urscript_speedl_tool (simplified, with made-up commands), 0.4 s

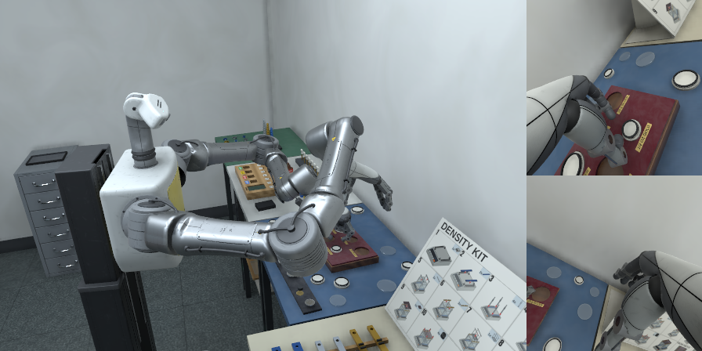R 236 577 1070, 0 100 0, 100 0 7, 104, tips 9 -10 133, 25 112 135, 7 113 135, -11 113 131. L 193 789 1236, 1 100 -1, -94 1 33, 15, tips 16 -29 123, 18 -73 124, 7 -48 69, -11 -46 62. Base. Camera 851, -3 40 91, 100 6 0

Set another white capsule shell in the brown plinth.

right: speedl(in_tool([0.002, 0.000, 0.000, 0.00, 0.00, 0.00]), a=5)
right: rq_move(0)
right: set_thumb([0.000, 0.000, 0.000])
right: set_index([0.000, 0.000, 0.000])
right: set_middle([0.000, 0.000, 0.000])
right: set_ring([0.000, 0.000, 0.000])
left: speedl(in_tool([-0.221, -0.012, -0.035, -0.01, 0.00, 0.41]), a=5)
left: rq_move(191)
left: set_thumb([-0.001, 0.011, 0.000])
left: set_index([-0.002, -0.011, 0.000])
left: set_middle([0.000, 0.002, 0.018])
left: set_ring([0.000, 0.004, 0.014])
set_base([0.000, 0.000, 0.000])
